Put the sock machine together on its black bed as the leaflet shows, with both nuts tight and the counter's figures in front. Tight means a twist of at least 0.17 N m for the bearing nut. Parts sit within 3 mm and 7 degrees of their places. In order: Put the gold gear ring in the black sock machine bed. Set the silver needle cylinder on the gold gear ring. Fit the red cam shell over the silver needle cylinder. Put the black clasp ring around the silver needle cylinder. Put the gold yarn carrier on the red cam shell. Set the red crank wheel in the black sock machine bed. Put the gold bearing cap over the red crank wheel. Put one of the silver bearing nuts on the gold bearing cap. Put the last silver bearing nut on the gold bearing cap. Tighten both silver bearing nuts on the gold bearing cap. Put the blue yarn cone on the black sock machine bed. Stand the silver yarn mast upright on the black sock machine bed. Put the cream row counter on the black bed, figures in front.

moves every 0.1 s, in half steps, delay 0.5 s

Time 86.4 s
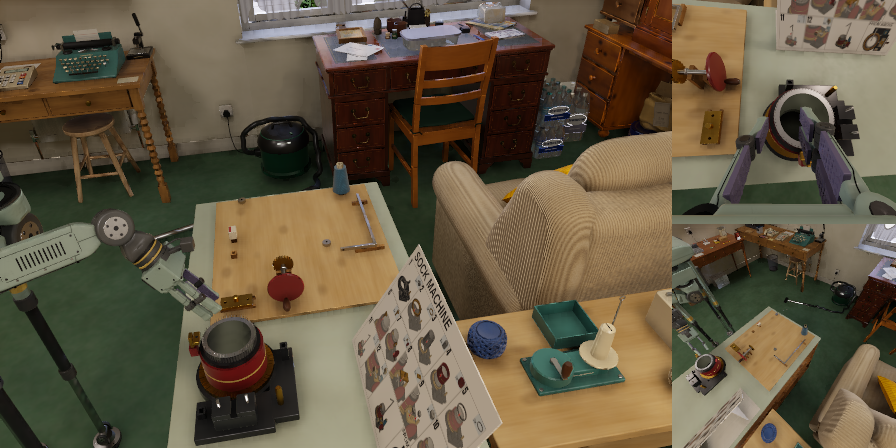C536 R428690446558582497512488401039e315642395

R558516585519494507500
R552520577518496505500
R542526560514496502500
R530530544509498500500
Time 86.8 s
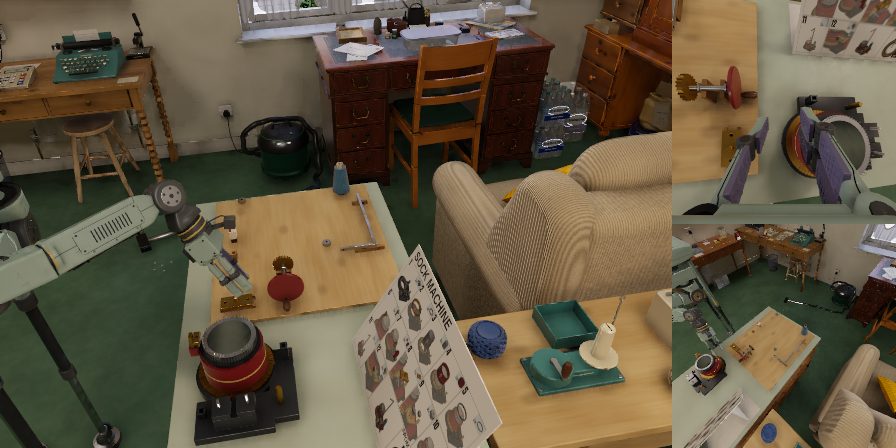C536 R442693465550586493512485402039e345643403

R514520520504498500500
R505506506
R501500497502500499500
hold
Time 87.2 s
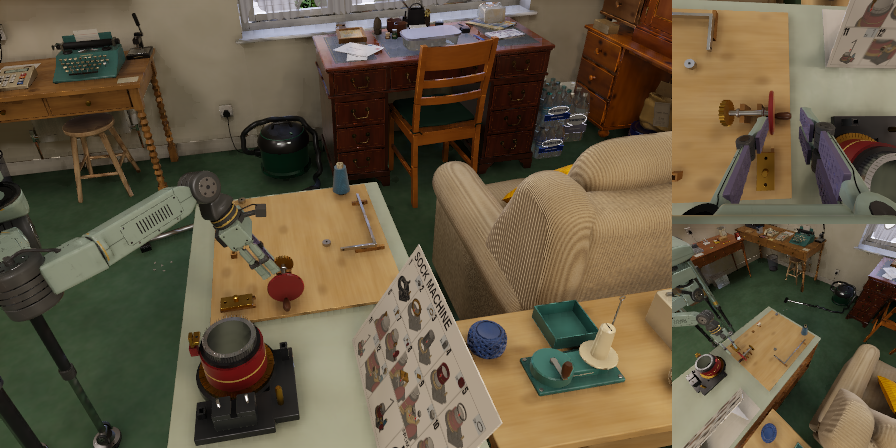C536 R454698484546589505516498401039e365649414

R500504500500500500482
R500522500
R499542498
R499554498
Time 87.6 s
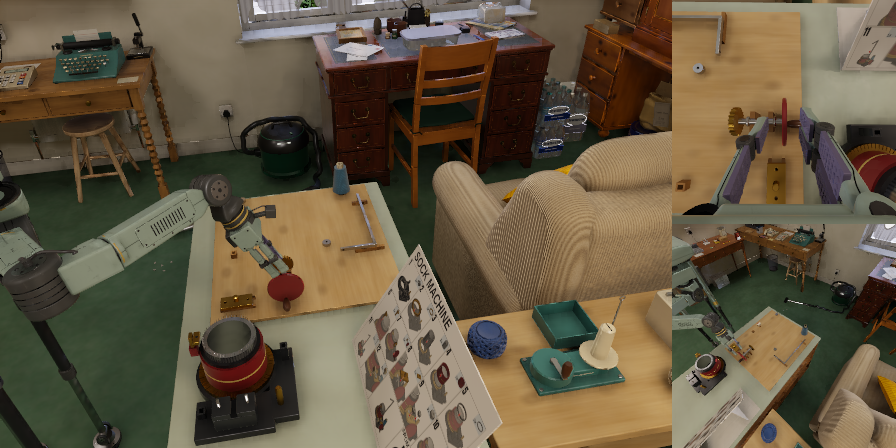C536 R456700486546589507517500401039e367651415

R500554500
R500548500
R500538500
R500522500
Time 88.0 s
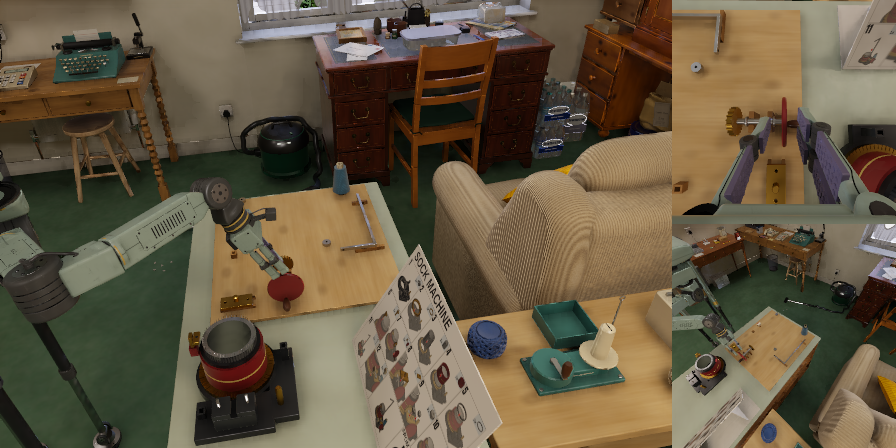C536 R456705486546589508516500401026e367653415

hold
hold
hold
R500498500500500500478
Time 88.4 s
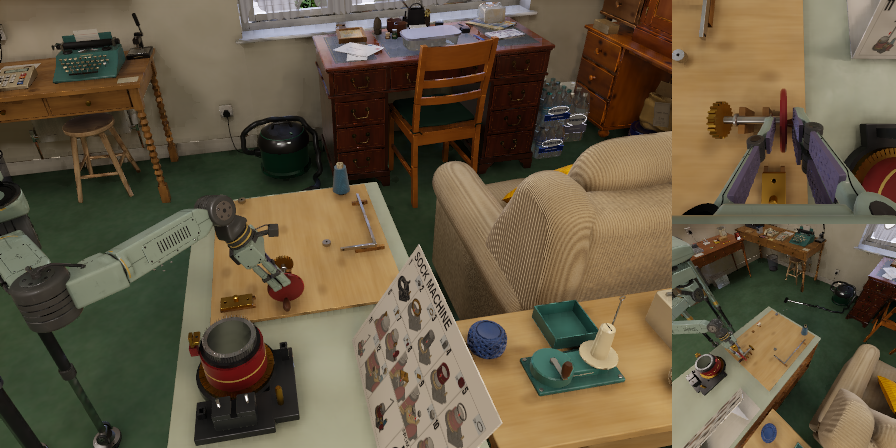C536 R456715486546589508516500401021e367657414

hold
R500500500
hold
hold
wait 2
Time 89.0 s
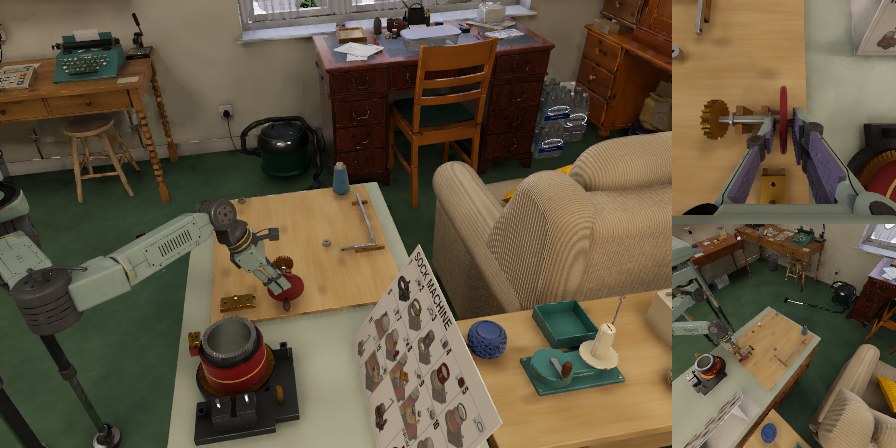C536 R456716486546588508516500401019e368658414

hold
R500478500
R499452498
R499422485500500496500
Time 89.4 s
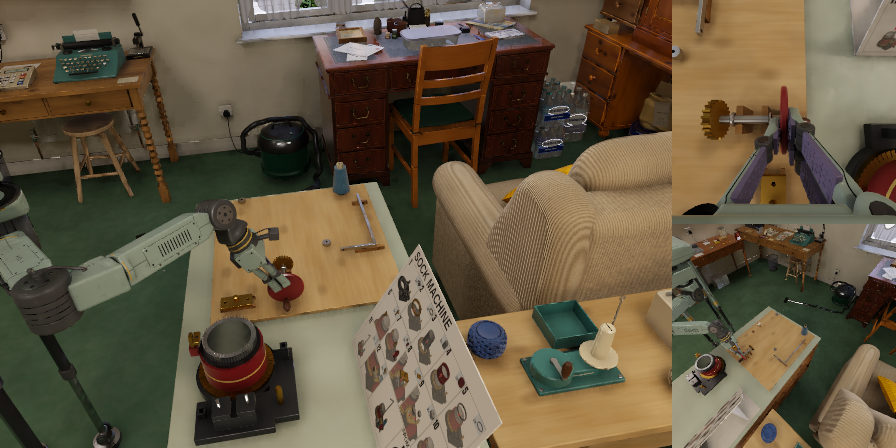C536 R456716486546588508516500401008e368658414

R495408467502500495500
R489408443502500495500
R485420423
R483438408503500496500
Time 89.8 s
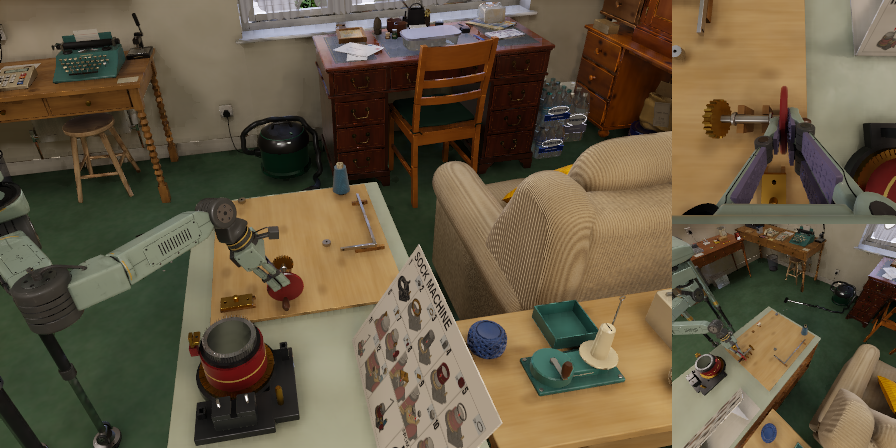C536 R456712486545589507517500401008e367656415

R482452398502500495500
R481460394
R480460392500502496500
R481460394
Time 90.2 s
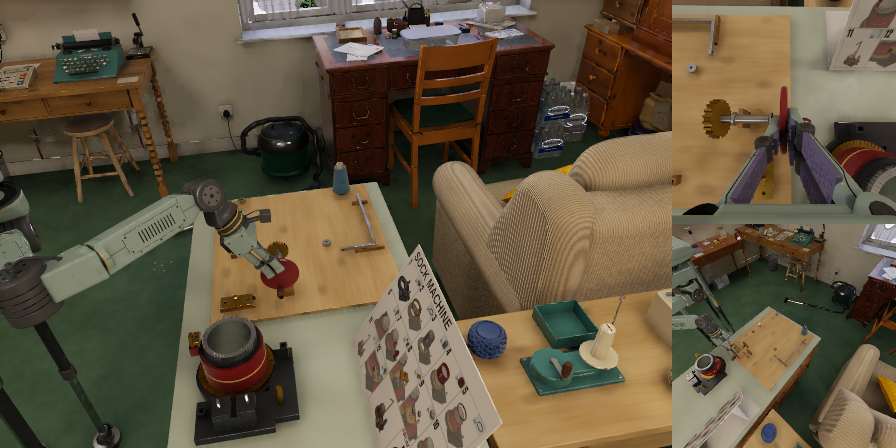C536 R454695475548588508517500401008e359649409

R480462397501500497500
R481464394501500497500
R481468394502502495500
R479474390
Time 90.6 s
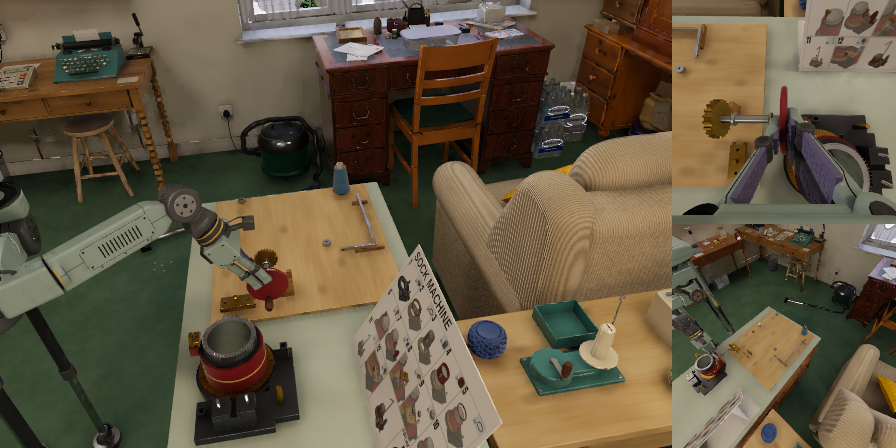C536 R450686453550586508517500401008e344649401

R480484392500500496500
R480498392500500496500
R480514392
R480540401500502496500
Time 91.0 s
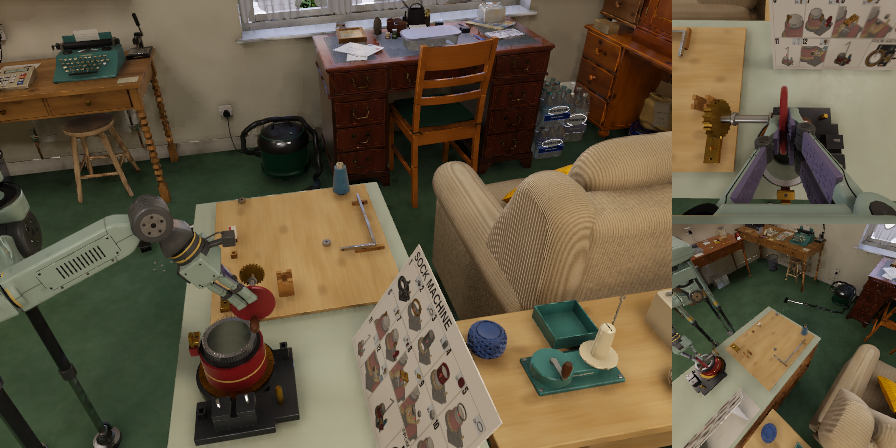C536 R446679431552585509516500401008e333651396

R484562415500502496500
R487584435502500495500
R492592455
R493594472501500497500
